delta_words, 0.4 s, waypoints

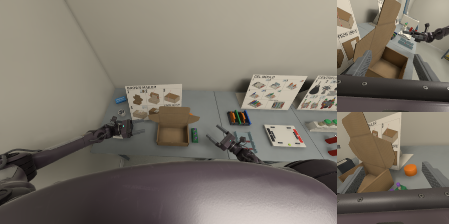R 293 684 281, -66 7 75, 75 20 63, 110. L -163 643 301, 97 7 23, 24 -30 -92, 80. Base. Camera 862, 0 85 53, 100 0 0

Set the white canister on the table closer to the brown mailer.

R down 71 away 1 tipaway 0 L right 1 down 70 away 1 tipaway 0 B500500500
